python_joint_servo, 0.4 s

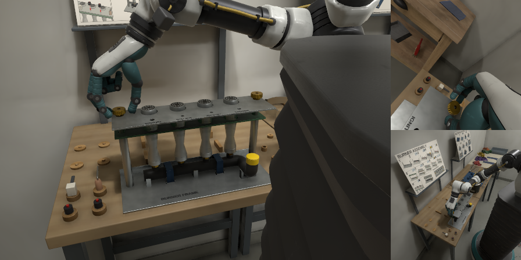R joints -8 42 121 44 -69 -2, 404 -325 191, 0 -1 -100, 92 39 -1, 30, tips 15 25 124, 24 70 125, 6 70 125, -10 40 66, -22 39 59. Torso joints 462. Base. Camera 187 170 393, 12 -89 -44, -99 -12 -2
arm.servo_j([-0.132, 0.737, 2.120, 0.766, -1.210, -0.027])
arm.gripper.move(0.030)
arm.move_thumb(0.015, 0.025, 0.124)
arm.move_index(0.024, 0.070, 0.125)
arm.move_middle(0.006, 0.070, 0.125)
arm.move_ring(-0.010, 0.040, 0.066)
arm.move_little(-0.022, 0.039, 0.059)
torso.move(0.462)
base.move(0.000, 0.000, 0.000)

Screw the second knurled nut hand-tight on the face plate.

arm.servo_j([-0.077, 0.827, 2.045, 1.064, -1.206, -0.344])
arm.gripper.move(0.022)
arm.move_thumb(0.015, 0.027, 0.124)
arm.move_index(0.023, 0.068, 0.125)
arm.move_middle(0.006, 0.068, 0.125)
arm.move_ring(-0.010, 0.041, 0.066)
arm.move_little(-0.021, 0.039, 0.059)
